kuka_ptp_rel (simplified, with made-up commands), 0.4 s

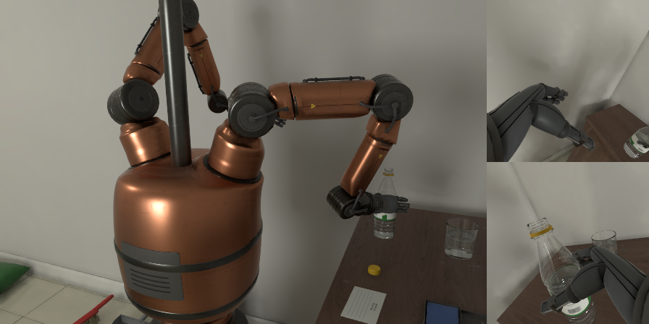R joints 64 62 1 122 -24 -90 59, 358 -473 115, 94 4 -35, 4 -100 1, 81, tips 13 -12 103, 18 88 105, 3 90 105, -11 90 102. L joints -26 44 -17 125 131 50 -100, 451 -90 308, -11 -87 -48, -99 11 1, 81, tips 13 10 103, 18 -89 104, 3 -89 105, -11 -90 102. Torso joints 244. Camera -902 -571 617, 87 39 -30, 40 -91 -3

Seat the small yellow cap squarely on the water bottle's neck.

R: PTP_REL {A1 3.28, A2 -4.56, A3 -7.83, A4 6.35, A5 -9.24, A6 -1.65, A7 -1.77}
L: PTP_REL {A1 -4.21, A2 8.69, A3 3.35, A4 -4.29, A5 8.15, A6 2.31, A7 -3.14}
